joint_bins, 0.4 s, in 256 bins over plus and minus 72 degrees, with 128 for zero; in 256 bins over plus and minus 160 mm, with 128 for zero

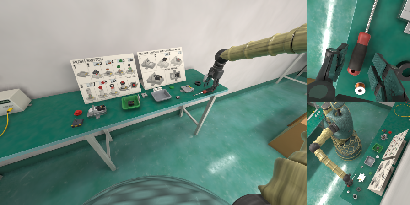R joints 141 42 14 85 -47 -64 81, 786 -530 53, 0 0 -100, 96 28 0, 54. Torso joints 440. Head -6 41. Camera 134 -10 497, 75 -8 -66, -10 -99 0

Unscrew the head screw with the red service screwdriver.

125 128 127 129 127 132 129 122 127 128 128
